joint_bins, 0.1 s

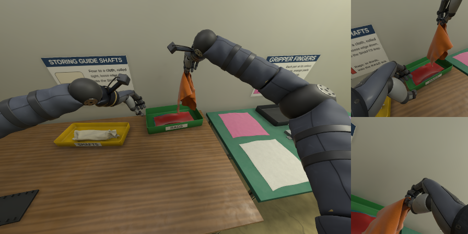R joints 102 24 -77 75 51 -69 52, 734 -93 1200, 41 4 -91, 91 3 41, 0, tips 17 45 122, 21 58 126, 4 54 124, -13 52 122, -27 54 110. L joints 100 54 -87 115 67 -57 79, 570 121 1088, 14 -46 -88, -99 -3 -14, 34, tips 15 -22 124, 21 -71 125, 4 -71 125, -12 -72 122, -28 -74 109. Torso joints 655. Base. Head -3 38. Camera 137 -4 1379, 79 -4 -61, -5 -100 0

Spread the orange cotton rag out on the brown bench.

132 128 130 126 128 129 126 0 128 128 128 128 128 128 128 128 128 128 128 128 128 128 128 128 129 128 129 129 128 128 90 128 128 128 128 128 128 128 128 128 128 128 128 128 128 128 128 128 128 128 128 128
